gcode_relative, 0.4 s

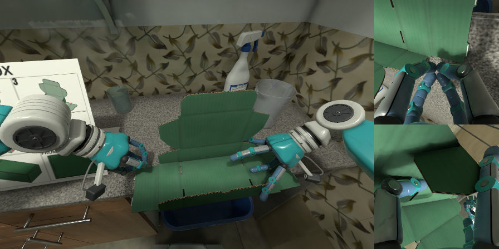R 346 -167 30, -10 70 -70, -4 70 71, 86, tips 0 -26 122, 80 0 121, 0 73 123, -87 0 115. L 351 123 49, 20 -47 -86, -74 51 -44, 6, tips 0 9 123, 9 0 123, 0 -10 123, -9 0 123. Base. Head 0 45. Camera 155 1 382, 71 0 -71, 0 -100 0

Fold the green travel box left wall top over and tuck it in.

T1 G91 G1 X0.0 Y0.0 Z0.0 A0.0 B0.0 C0.0 S120.2
T2 G91 G1 X39.1 Y-5.4 Z-13.9 A1.4 B-0.2 C0.3 S5.2
